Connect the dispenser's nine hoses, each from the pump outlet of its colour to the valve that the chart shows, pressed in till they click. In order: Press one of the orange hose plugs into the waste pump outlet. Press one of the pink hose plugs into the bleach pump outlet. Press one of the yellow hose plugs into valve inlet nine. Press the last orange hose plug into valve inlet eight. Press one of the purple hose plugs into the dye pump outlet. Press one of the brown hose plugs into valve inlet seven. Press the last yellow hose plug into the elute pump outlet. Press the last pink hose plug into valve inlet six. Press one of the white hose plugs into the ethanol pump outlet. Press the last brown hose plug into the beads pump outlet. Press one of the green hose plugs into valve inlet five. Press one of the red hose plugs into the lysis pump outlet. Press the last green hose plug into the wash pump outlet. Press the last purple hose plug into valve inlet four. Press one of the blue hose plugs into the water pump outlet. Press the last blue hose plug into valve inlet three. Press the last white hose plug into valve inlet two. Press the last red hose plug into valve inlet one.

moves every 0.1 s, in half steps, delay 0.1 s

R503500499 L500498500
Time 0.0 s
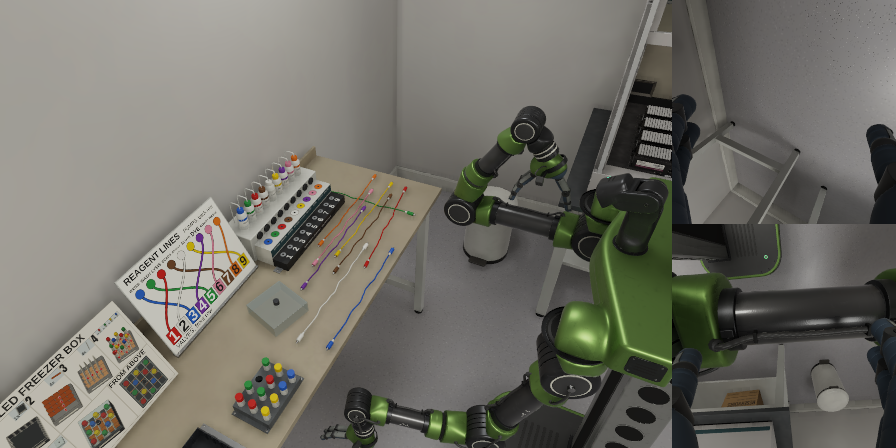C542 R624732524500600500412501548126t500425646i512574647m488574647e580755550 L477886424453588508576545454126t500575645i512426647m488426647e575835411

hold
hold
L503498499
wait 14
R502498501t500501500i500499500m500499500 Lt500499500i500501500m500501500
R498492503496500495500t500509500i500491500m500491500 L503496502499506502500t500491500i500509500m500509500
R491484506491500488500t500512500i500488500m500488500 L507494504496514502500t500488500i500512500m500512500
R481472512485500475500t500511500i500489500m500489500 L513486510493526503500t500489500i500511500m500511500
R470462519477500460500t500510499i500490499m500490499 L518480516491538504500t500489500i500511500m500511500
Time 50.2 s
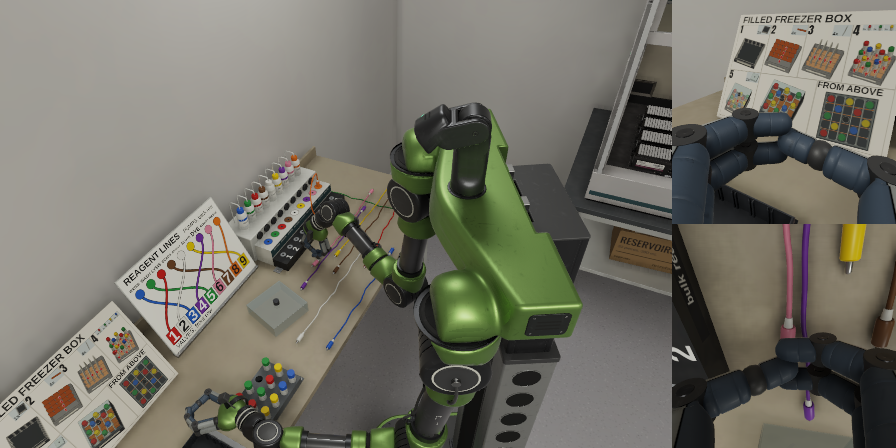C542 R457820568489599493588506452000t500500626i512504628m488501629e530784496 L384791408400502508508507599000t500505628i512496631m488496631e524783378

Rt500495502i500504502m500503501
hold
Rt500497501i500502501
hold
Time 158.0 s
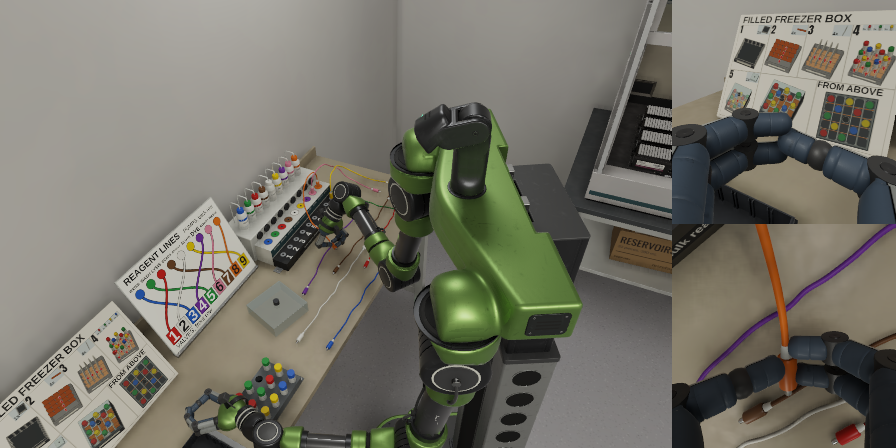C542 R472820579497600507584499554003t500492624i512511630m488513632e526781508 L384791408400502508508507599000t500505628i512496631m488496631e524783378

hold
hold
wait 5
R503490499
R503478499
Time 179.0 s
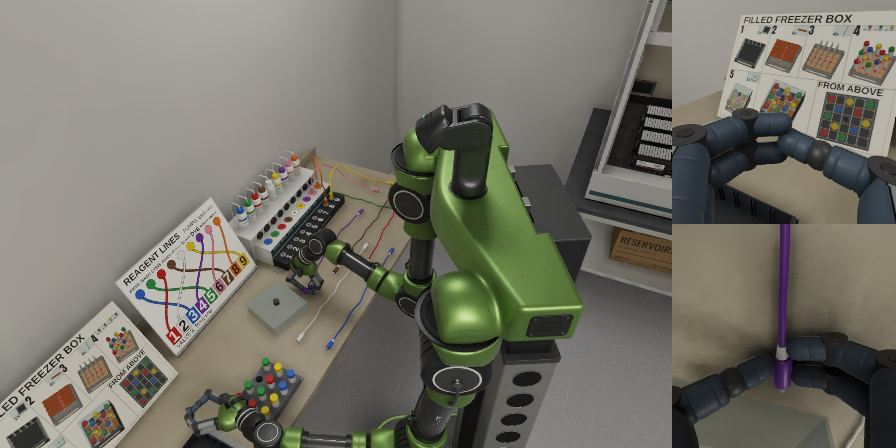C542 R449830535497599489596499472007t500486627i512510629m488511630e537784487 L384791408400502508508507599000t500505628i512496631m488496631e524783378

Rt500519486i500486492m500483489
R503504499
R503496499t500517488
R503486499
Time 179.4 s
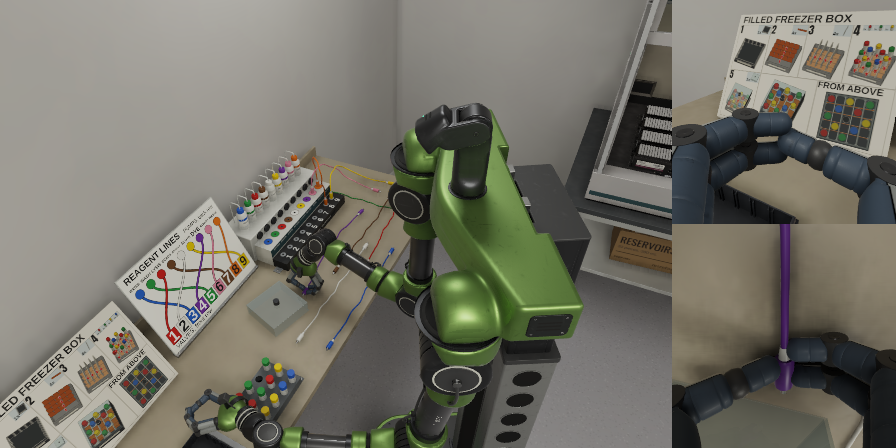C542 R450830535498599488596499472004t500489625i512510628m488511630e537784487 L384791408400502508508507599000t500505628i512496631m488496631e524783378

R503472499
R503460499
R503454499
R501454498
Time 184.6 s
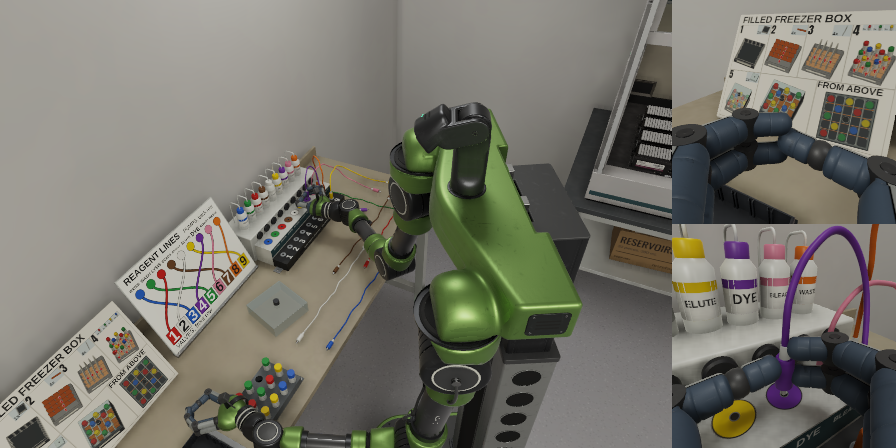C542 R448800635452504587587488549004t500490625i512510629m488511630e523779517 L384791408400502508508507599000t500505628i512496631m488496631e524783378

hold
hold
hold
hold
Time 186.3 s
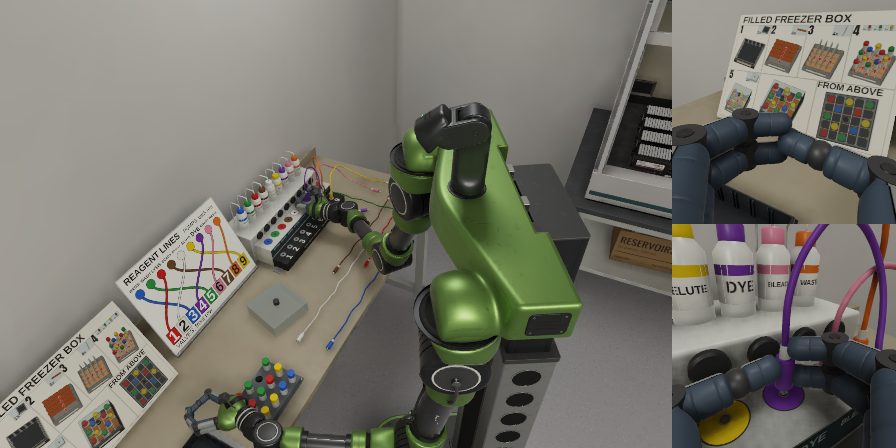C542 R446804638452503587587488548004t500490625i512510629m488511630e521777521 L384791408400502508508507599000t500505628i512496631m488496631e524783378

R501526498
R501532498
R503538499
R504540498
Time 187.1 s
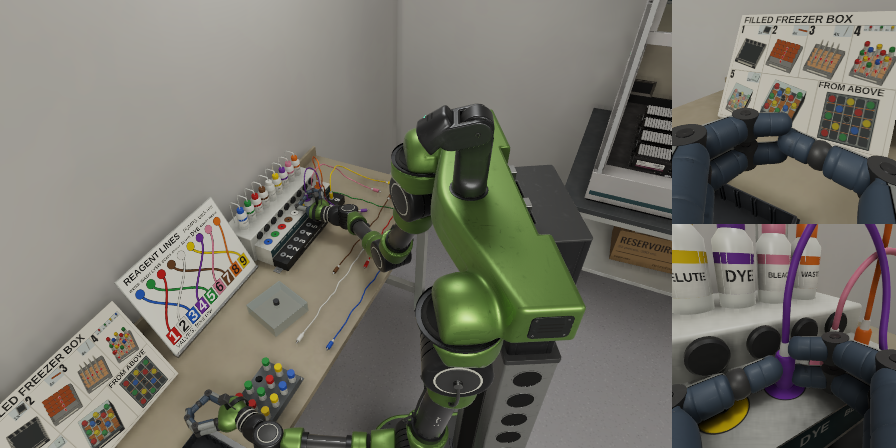C542 R446806638452502587587487548004t500490624i512511630m488511630e521776523 L384791407400502508508507599000t500505628i512496631m488496631e524783378

R502498497
R502492497
hold
R504492498
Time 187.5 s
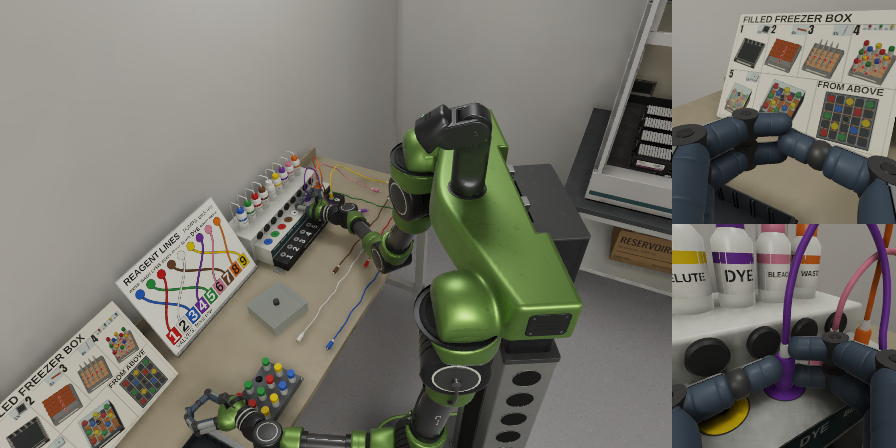C542 R446806638452504587587488548004t500490624i512511629m488511631e521777522 L384792408400502508508507599000t500505628i512496631m488496631e524783378

Rt500515491m500482489
Rt500512494i500488493m500485491
hold
R501494498502500501500t500514492i500487492m500484490
Rt500516489i500485490m500482488
Rt500517488i500484490m500481488
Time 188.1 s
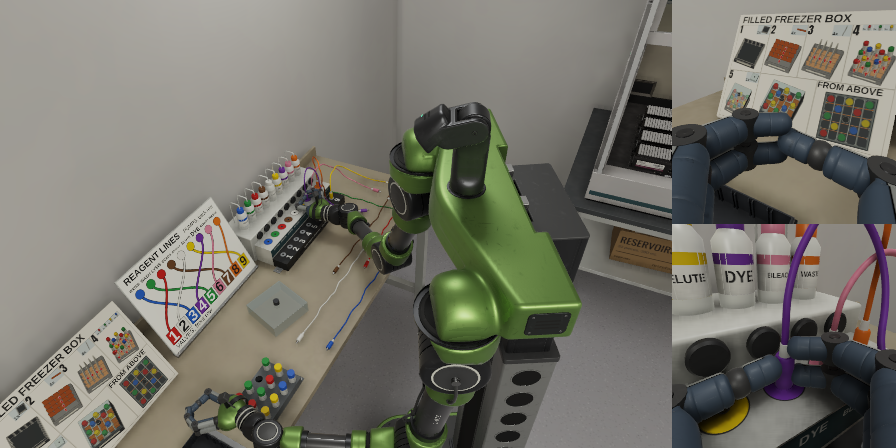C542 R446806638452503587587488548004t500490625i512511630m488511631e521777522 L384791408400502508508507599000t500505628i512496631m488496631e524783378

hold
hold
hold
hold
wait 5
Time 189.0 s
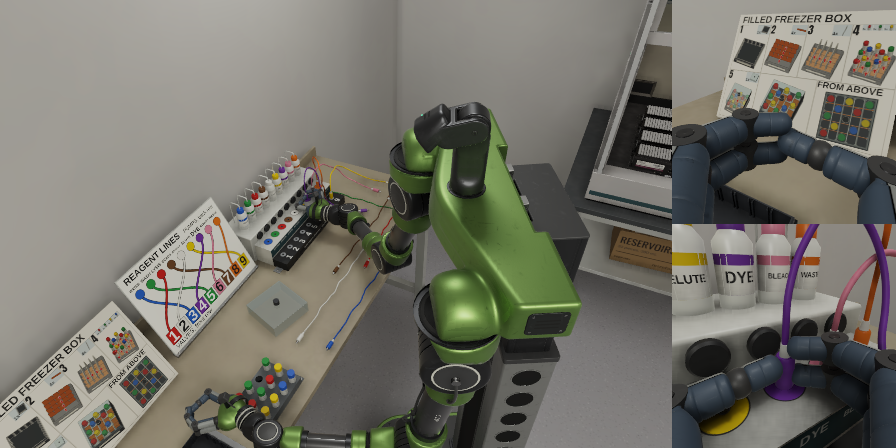C542 R446806638452503587587488548003t500490625i512511630m488511631e521777522 L384791408400502508508507599000t500505628i512496631m488496631e524783378

hold
hold
hold
hold
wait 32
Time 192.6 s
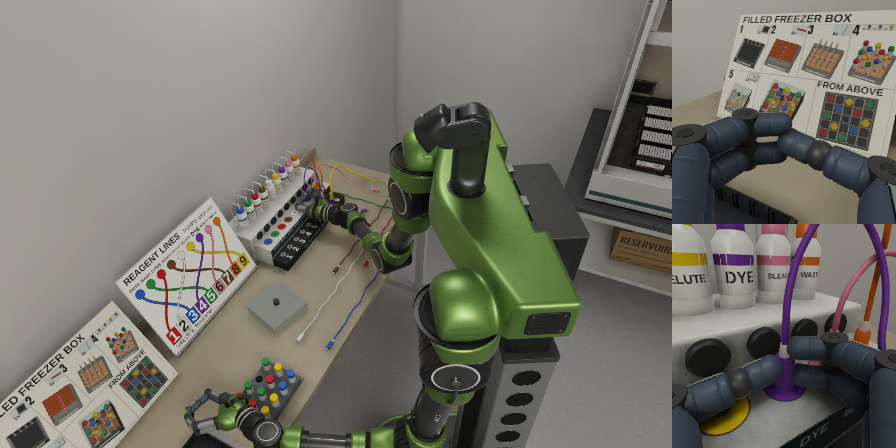C542 R446806638452503587587488548003t500490625i512510630m488511631e521777522 L384791408400502508508507599000t500505628i512496631m488496631e524783378

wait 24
Rt500514491i500486492m500484490
Rt500504498i500496496m500494495
Rt500493504i500505500m500504499
Rt500490505i500508501m500508500
Rt500489505i500509501m500508500
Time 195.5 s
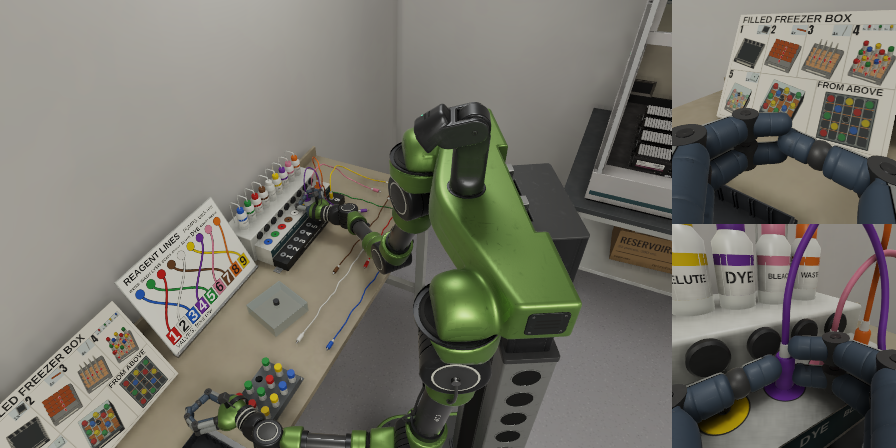C542 R446806638452503587587488548006t500489625i512512630m488512631e521777522 L384791408400502508508507599000t500505628i512496631m488496631e524783378

Rt500491503i500506501
Rt500497501m500502500
Ri500501500
R505498496t500502499i500499500
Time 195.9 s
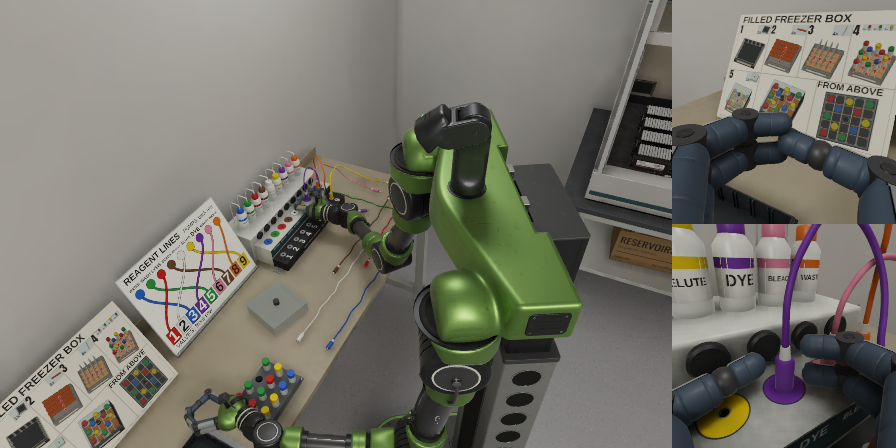C542 R446805638452503587587488548024t500478630i512520631m488520631e521777522 L384791408400502508508507599000t500505628i512496631m488496631e524783378

R506496490
R510490483
R514484473
R517474461
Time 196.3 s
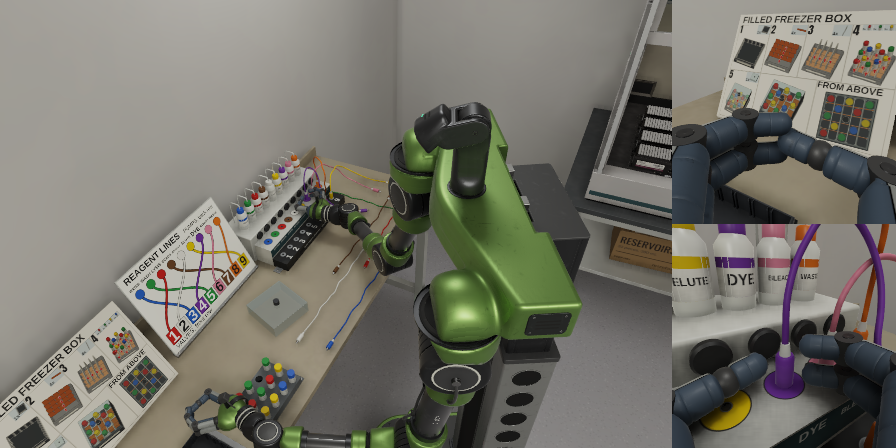C542 R447805637452503587587488548022t500480629i512519631m488520631e522777521 L384791408400502508508507599000t500505628i512496631m488496631e524783378

R520466447
R523454435
R524444426
R526438418499500502500
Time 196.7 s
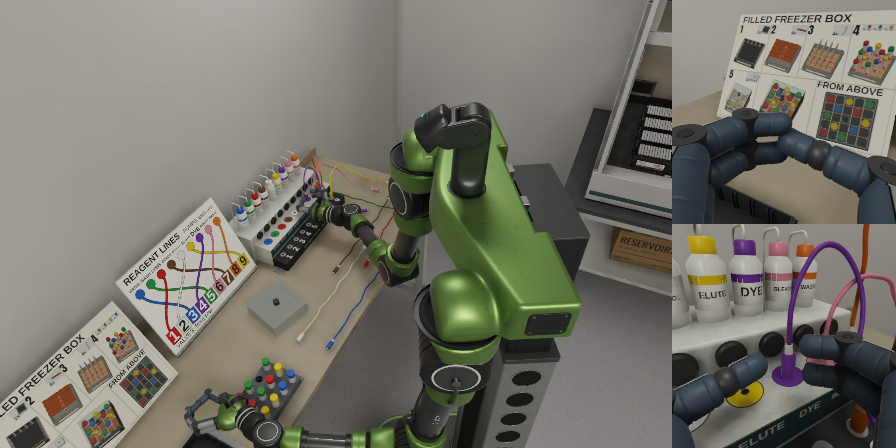C542 R450800629452503587587488548022t500480629i512519631m488520631e525780512 L384791408400502508508507599000t500505628i512496631m488496631e524783378

R525438412495500501500
R526446411485498502500
R526458411475498503500
R527476413461498502500
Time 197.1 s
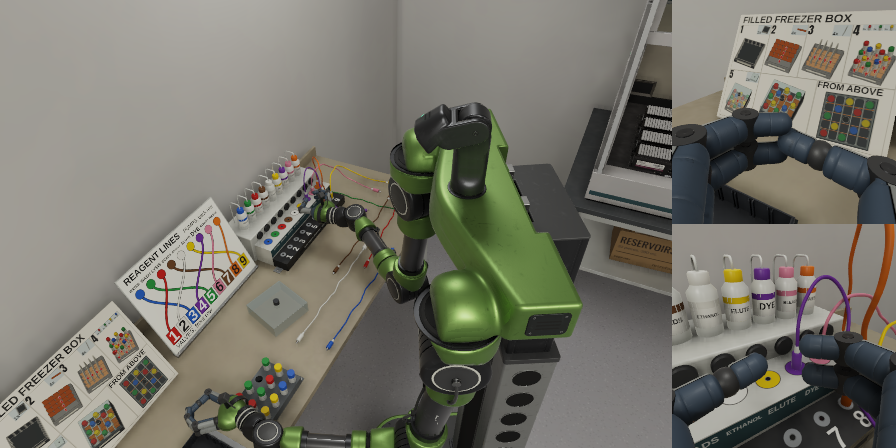C542 R454791615451507587586491549022t500480629i512519631m488520631e531783498 L384791408400502508508507599000t500505628i512496631m488496631e524783378

R529496414450498502500
R530512415439500500500
R535524416432504496500
R536530417429508494500
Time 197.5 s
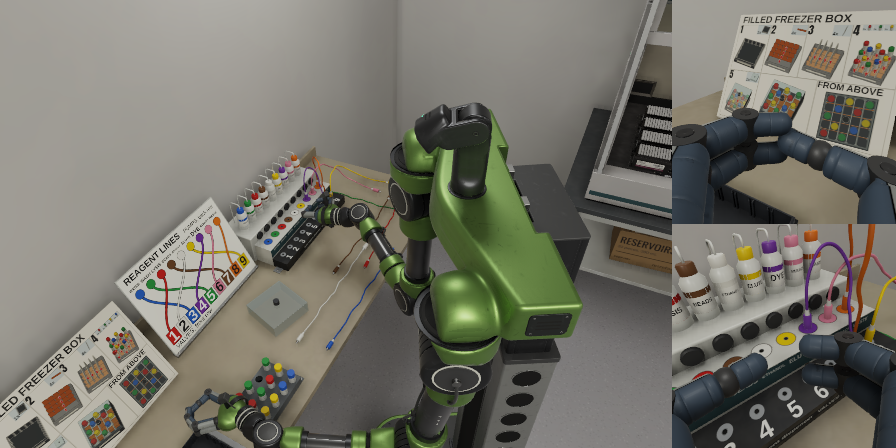C542 R458791601450531581586505551022t500480629i512519631m488520631e536784488 L384791408400502508508507599000t500505628i512496631m488496631e524783378

R540534419425514492500
R543536418424520491500
R544536419423524488500
R544534419423530488500
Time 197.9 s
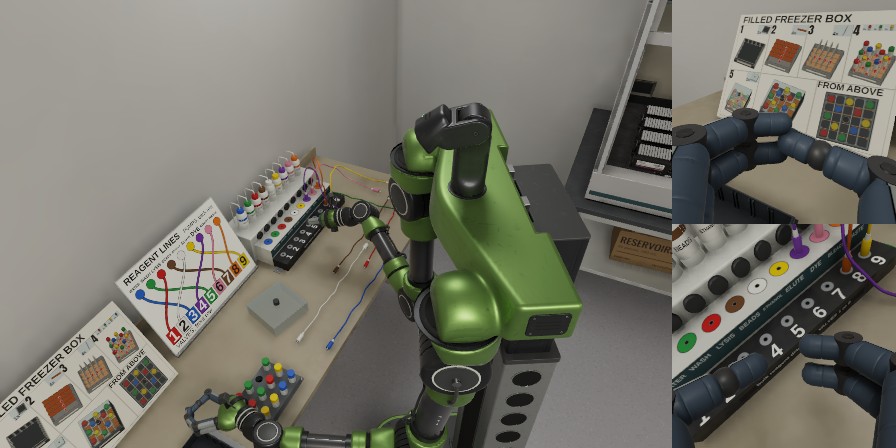C542 R464797588458563566590520539022t500480629i512519631m488520631e538784482 L384791408400502508508507599000t500505628i512496631m488496631e524783378

R543528421424534487500
R542524423427538486500
R538520425427544486500
R535516427428548484500
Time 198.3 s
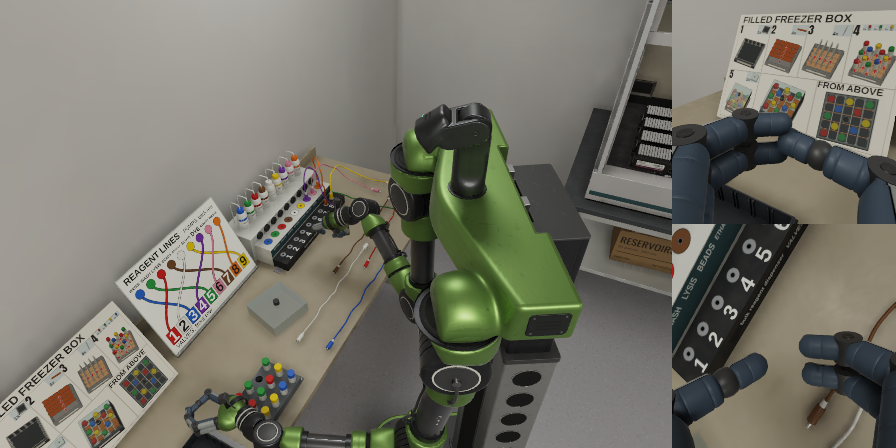C542 R471803575473587541596524512022t500480629i512519631m488520631e539784481 L384791408400502508508507599000t500505628i512496631m488496631e524783378

R527512432430552484500
R521512438435554484500
R513512444441554485500
R506522455451548489500
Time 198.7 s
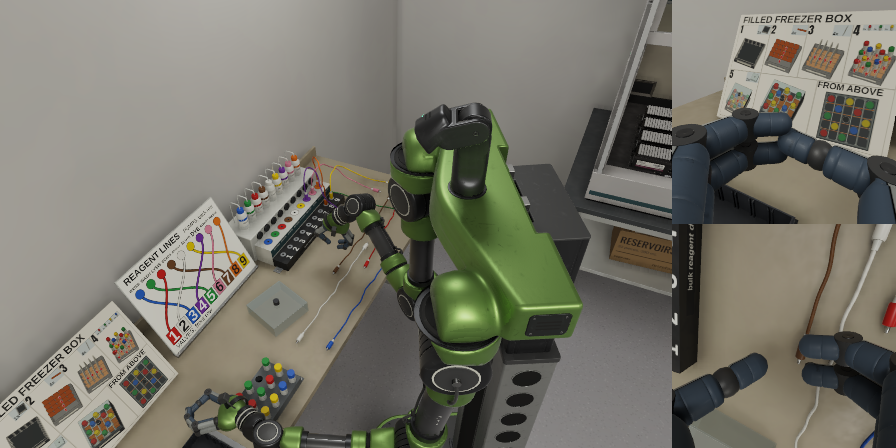C542 R475806564489599511596514477022t500480629i512519631m488520631e538784483 L384791408400502508508507599000t500505628i512496631m488496631e524783378

R500532465461540491500
R498544476474530493500
R500550484484518495500
R501548491490510497500
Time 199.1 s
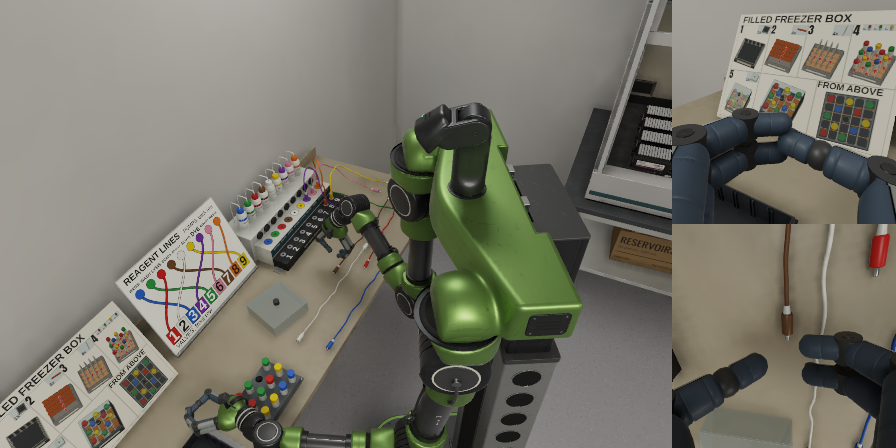C542 R475811558494599492590502455022t500480629i512519631m488519631e537784486 L384791408400502508508507599000t500505628i512496631m488496631e524783378

R501538494
R502526497
hold
hold
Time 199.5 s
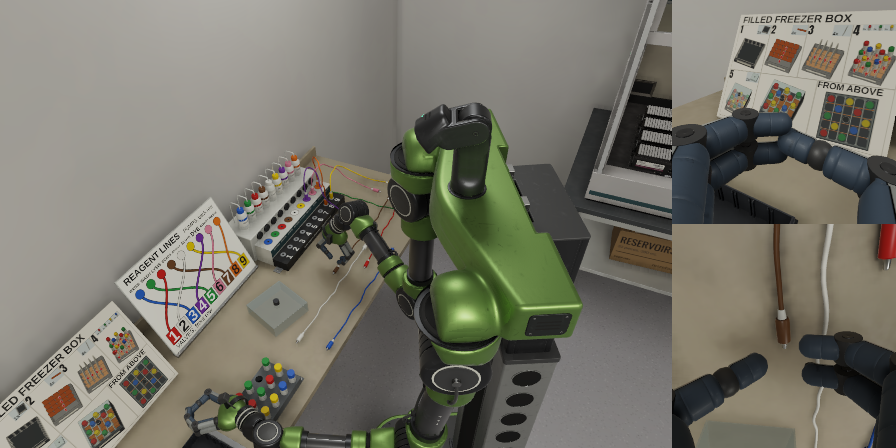C542 R475817557495599489588499453022t500480629i512519631m488519631e538784485 L384791408400502508508507599000t500505628i512496631m488496631e524783378

hold
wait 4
R502504501498502496500
R503512502495502490500
R502524504492502486500
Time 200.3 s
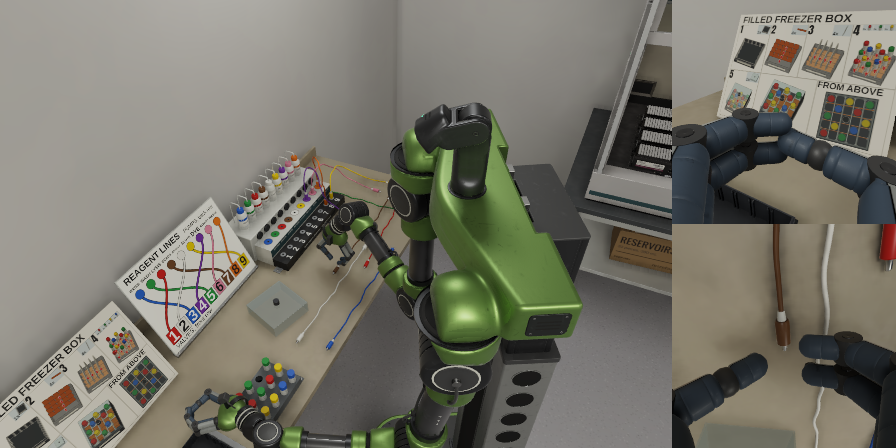C542 R476818557495599489588499453022t500480629i512519631m488519631e538784484 L384791408400502508508507599000t500505628i512496631m488496631e524783378

R502536504490502485500
R502544501493502489500
R502544501
R503540499
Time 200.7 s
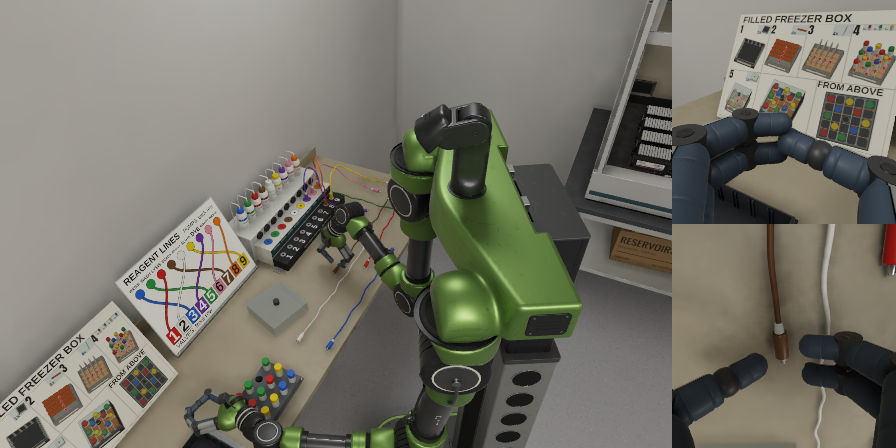C542 R476823558503599484587490452022t500480629i512519631m488519631e536784488 L384791408400502508508507599000t500505628i512496631m488496631e524783378

R503536499
R503530499
R501524498
R501516498
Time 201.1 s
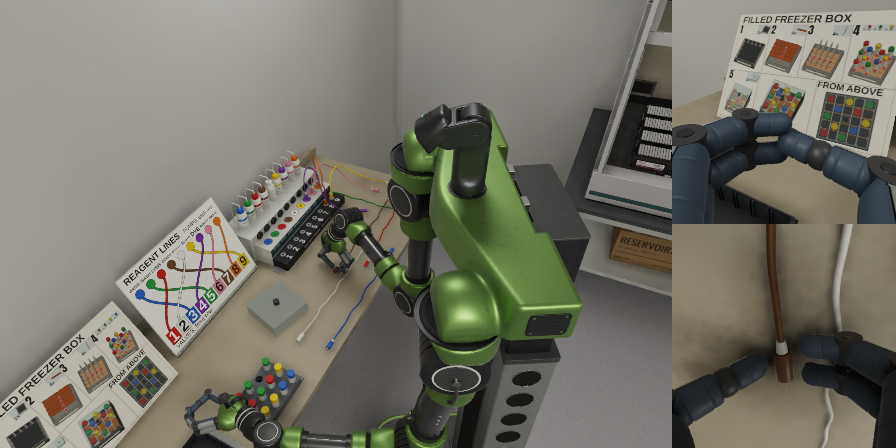C542 R476829558504599483587489452022t500480629i512519631m488520631e536784487 L384791408400502508508507599000t500505628i512496631m488496631e524783378

R504514498
Rt500502502i500495500m500495500
hold
Ri500495500m500495500
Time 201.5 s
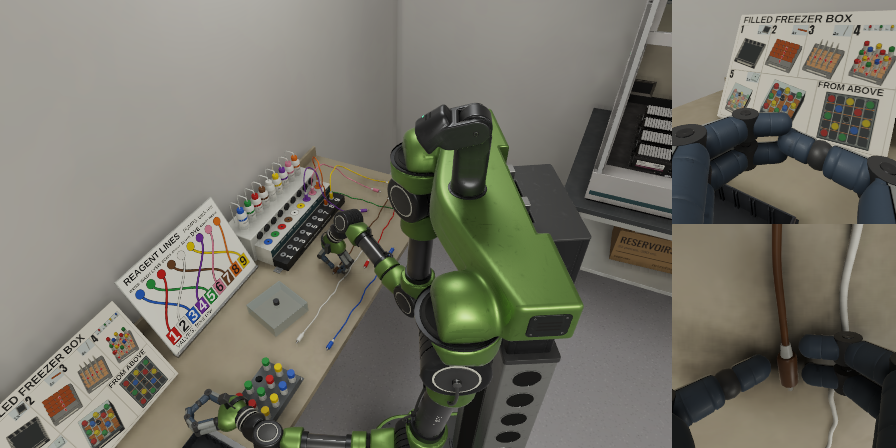C542 R475830558503599484587490452019t500483627i512518631m488519631e536784487 L384791408400502508508507599000t500505628i512496631m488496631e524783378

Rt500501503i500495500m500495500
Rt500501503i500495501m500495500
Rt500502503m500495500
Rt500496503i500498501m500500499
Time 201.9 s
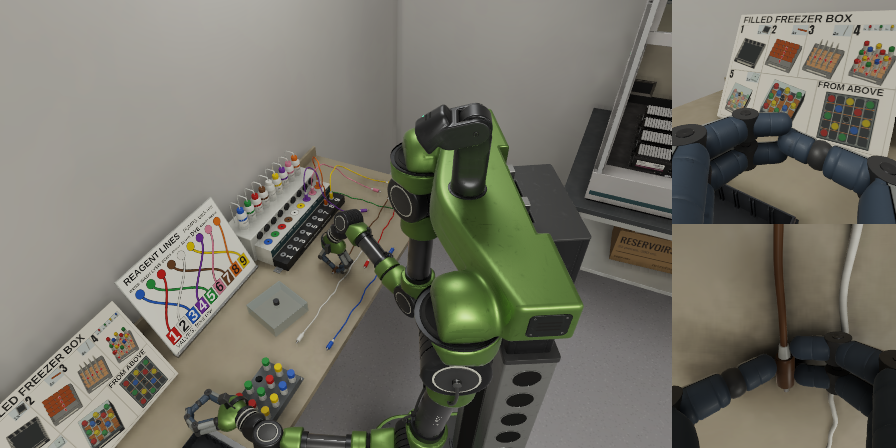C542 R475830558503599484587490452009t500487627i512512630m488513631e536784487 L384791408400502508508507599000t500505628i512496631m488496631e524783378

Rt500506498i500494497m500492496
Rt500514490i500487492m500485491
Rt500520485i500482489m500480488
Ri500483490
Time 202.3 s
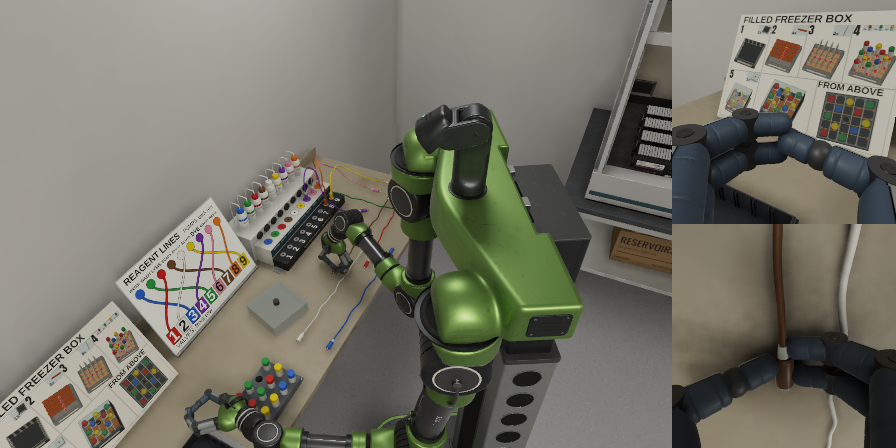C542 R476830558503599484587489452006t500488626i512510629m488512631e536784487 L384791408400502508508507599000t500505628i512496631m488496631e524783378

R503508499498500499500t500517488
R503502499i500484491
R503492499
R503480499
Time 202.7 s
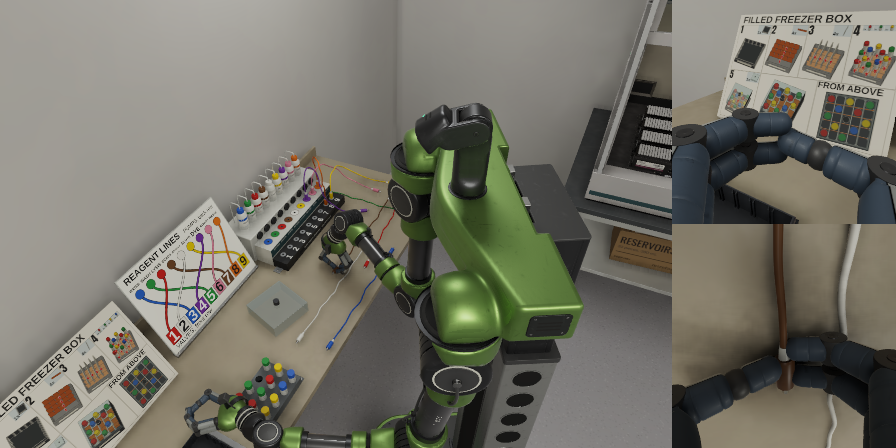C542 R476830558504599484587489452004t500490624i512509629m488511630e536784487 L384791408400502508508507599000t500505628i512496631m488496631e524783378

R503468499
R503456499
R501452498
R501456498
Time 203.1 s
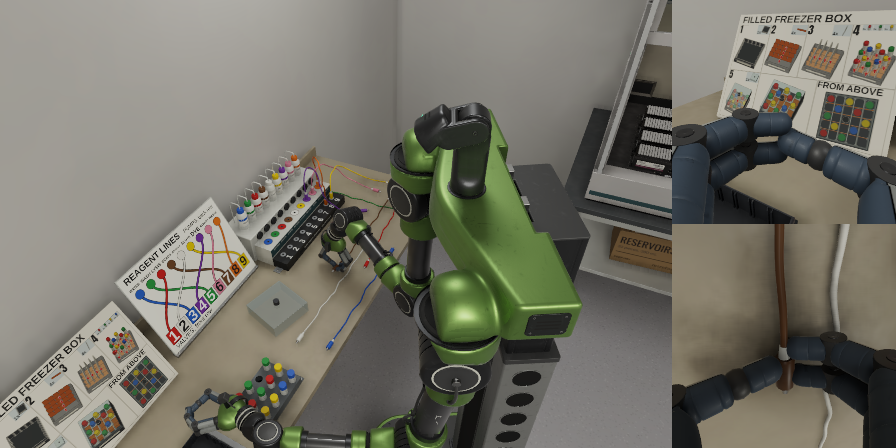C542 R476827558504599483587488452004t500490624i512510630m488511631e536784487 L384791408400502508508507599000t500505628i512496631m488496631e524783378

R501466498
R501476498
hold
hold
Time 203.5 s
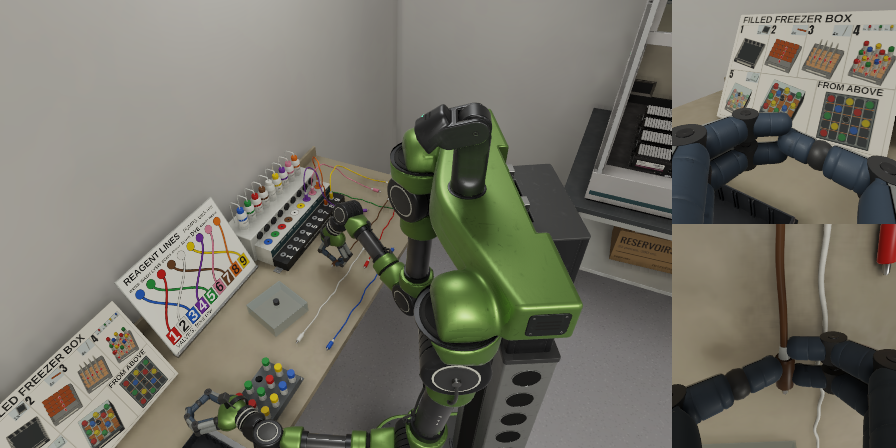C542 R476821558504599483587488452004t500490624i512510630m488511631e535784488 L384791408400502508508507599000t500505628i512496631m488496631e524783378

R503496499
hold
hold
hold
hold
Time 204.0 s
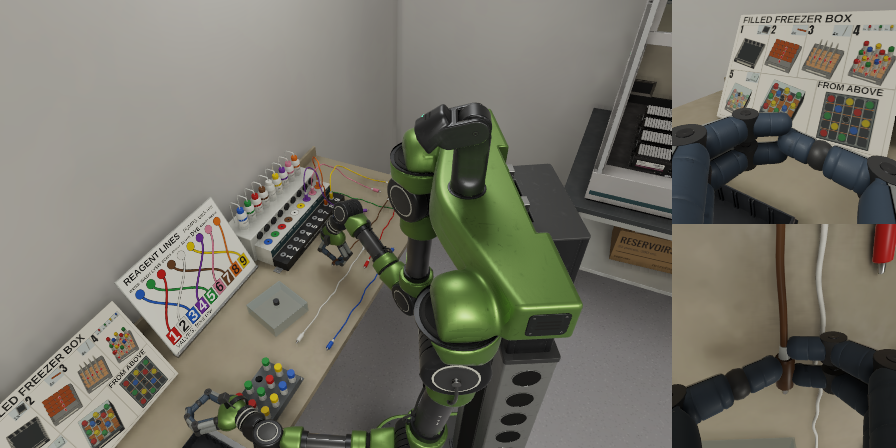C542 R476820558504599483587488452004t500490624i512510630m488511631e535784489 L384791408400502508508507599000t500505628i512496631m488496631e524783378

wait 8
R501490498
R501478498
R500458500502500501500
R502440501503496502500
R504424505509490505500
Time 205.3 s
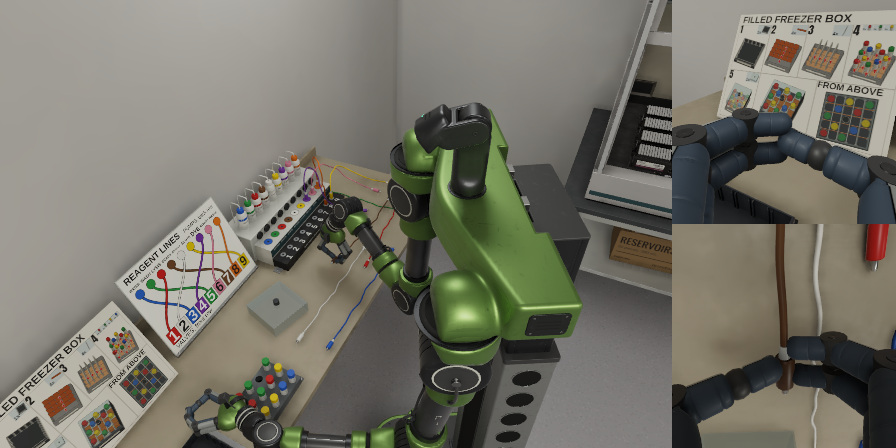C542 R476816558504599484587489452004t500490624i512510630m488511631e535784489 L384791408400502508508507599000t500505628i512496631m488496631e524783378

R505414508516482508500
R506412513526472511500
R507416519537462516500
R506424525547454519500
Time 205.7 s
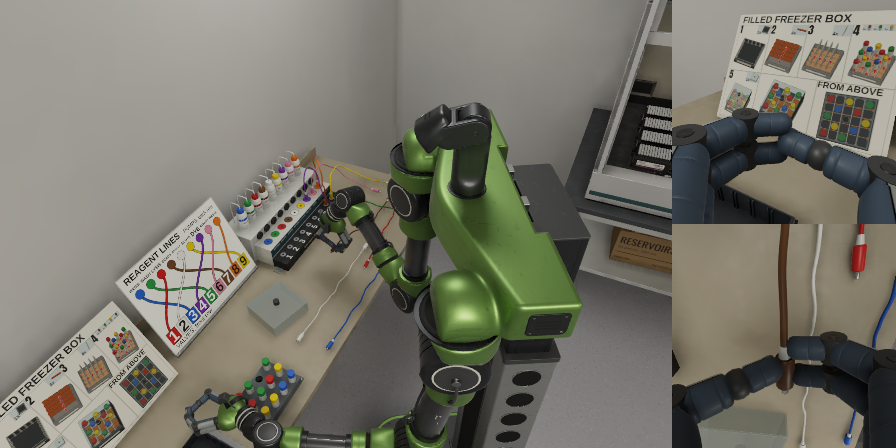C542 R476803560500600494592497461004t500490624i512510630m488511631e534784491 L384791408400502508508507599000t500505628i512496631m488496631e524783378

R505432531555448522500
R501438538560446520500
R497442540565446521500
R492448544566448519500
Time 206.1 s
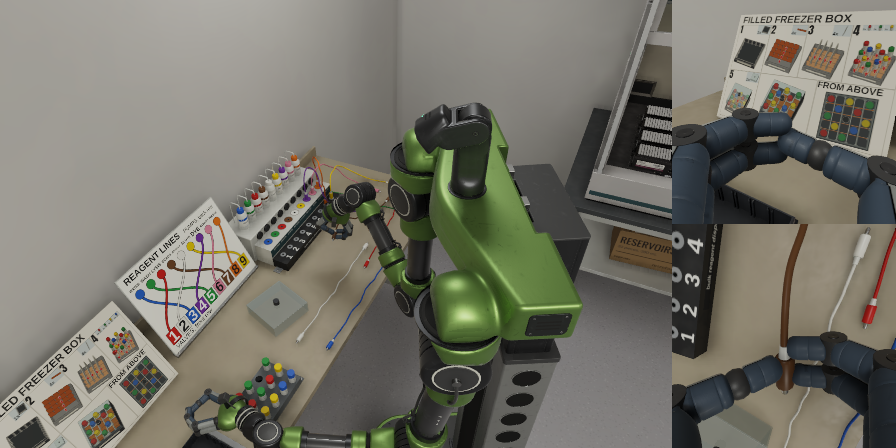C542 R476793566487597521598515490004t500490624i512510630m488511631e536784487 L384791408400502508508507599000t500505628i512496631m488496631e524783378

R490452548569452518500
R487458553570456516500
R486464554571458517500
R484472558571464515500
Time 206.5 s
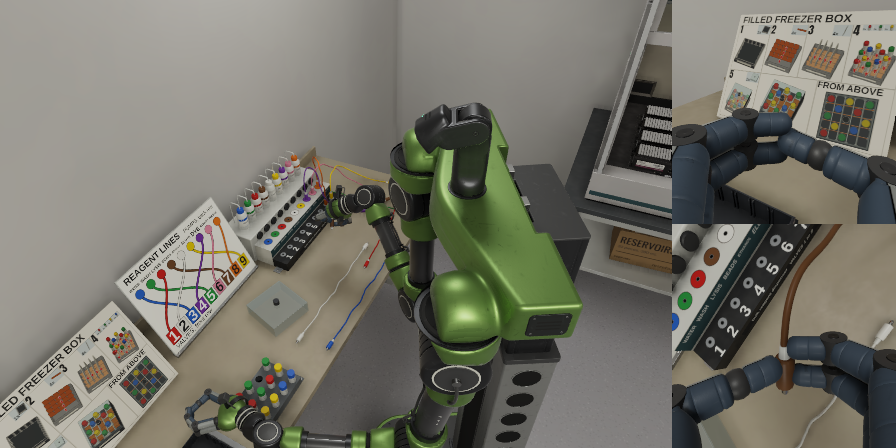C542 R474785574469581549595522523004t500490624i512510630m488511631e538784482 L384791408400502508508507599000t500505628i512496631m488496631e524783378

R484480558570468516500
R483488560568474515500
R484498561566478514500
R488508563564482513500
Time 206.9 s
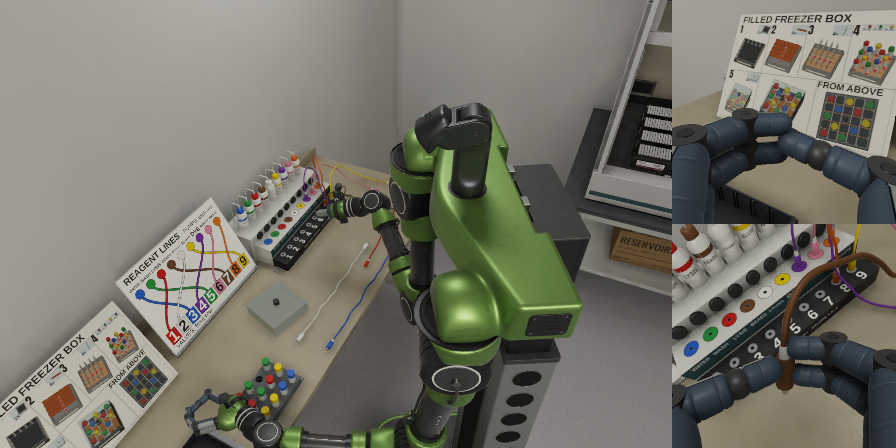C542 R470782584452556568587516547004t500490624i512510630m488511631e539784478 L384791408400502508508507599000t500505628i512496631m488496631e524783378

R490518562563488512500
R494528564559492510500
R496540565556498508500
R496550568550500507500
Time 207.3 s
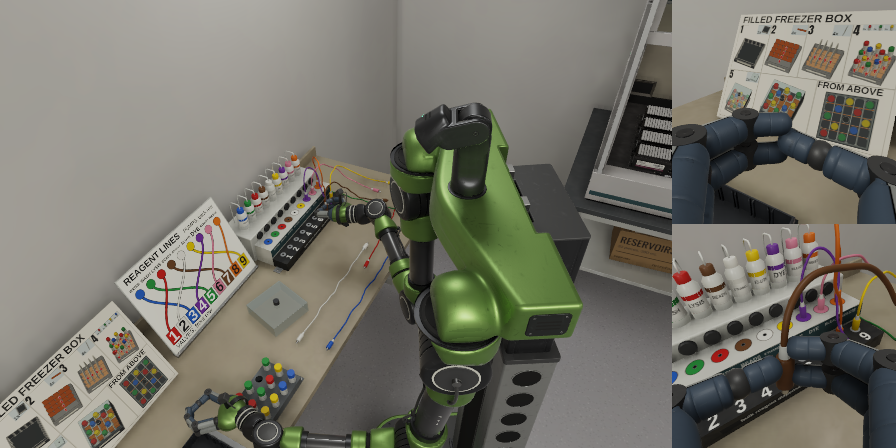C542 R468784594444528578582504557004t500490624i512510630m488511631e538784479 L384791408400502508508507599000t500505628i512496631m488496631e524783378

R495560570542504504500
R494564576531504503500
R489568580522504502500
R486566585
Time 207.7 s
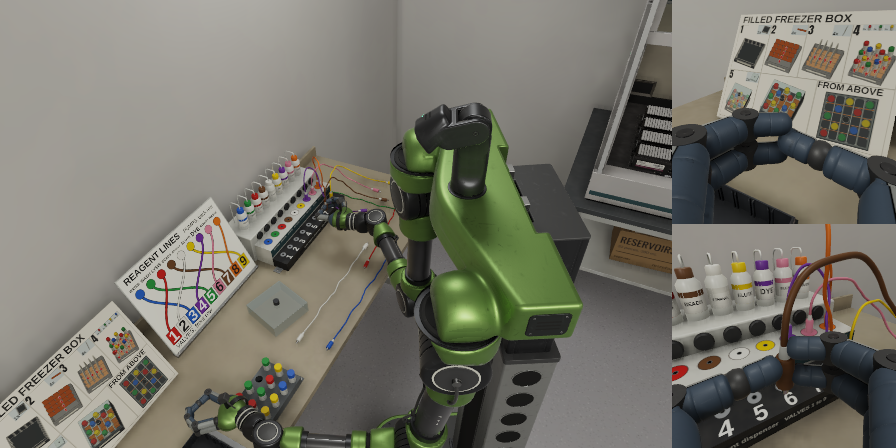C542 R467793606445508583583494556004t500490624i512510630m488511631e536784486 L384791408400502508508507599000t500505628i512496631m488496631e524783378

R480564586507502500500
R480558584
R479552574
R482544561
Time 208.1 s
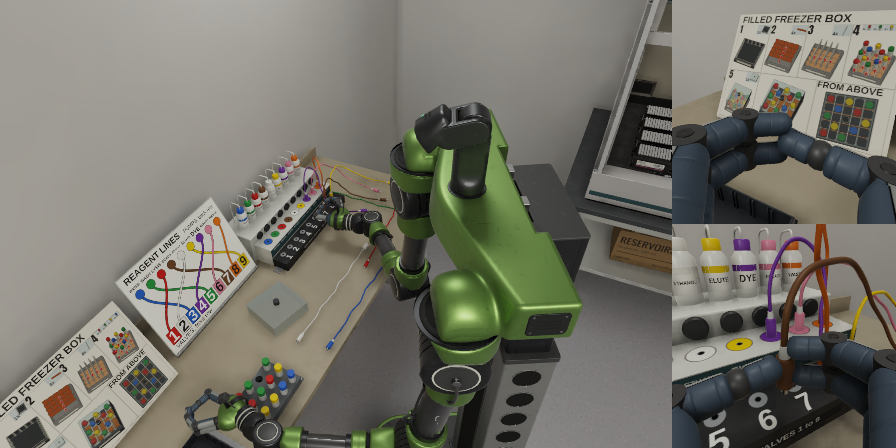C542 R464804620446504584583492554004t500490624i512510630m488511631e532783500 L384791408400502508508507599000t500505628i512496631m488496631e524783378

R485534545
R489524530
R494514517
hold
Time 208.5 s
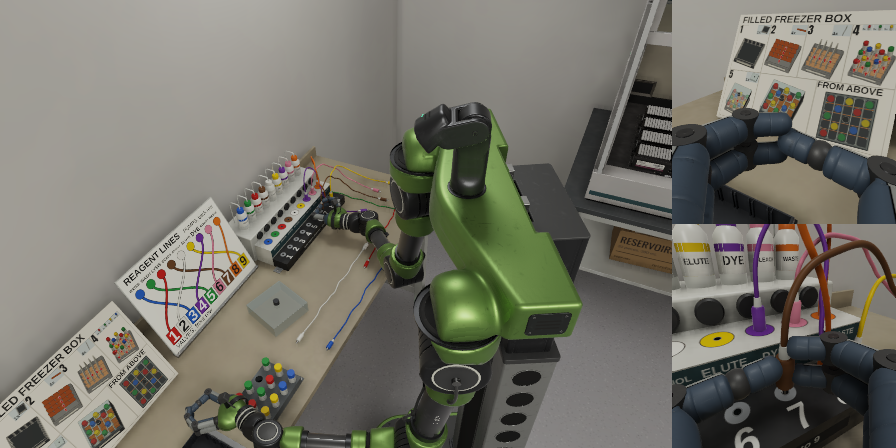C542 R461809628446504584583492554004t500490624i512510630m488511631e529781510 L384791408400502508508507599000t500505628i512496631m488496631e524783378

R499502502
hold
hold
hold
hold
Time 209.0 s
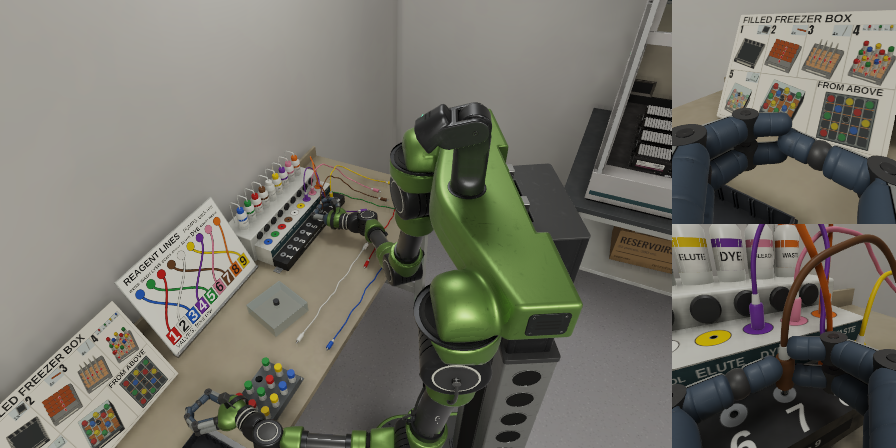C542 R460810628446504584583492554004t500490624i512510630m488511631e529781512 L384791408400502508508507599000t500505628i512496631m488496631e524783378

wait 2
R499502502
R496508507
R494510510
R494512510
R495512509498500499500
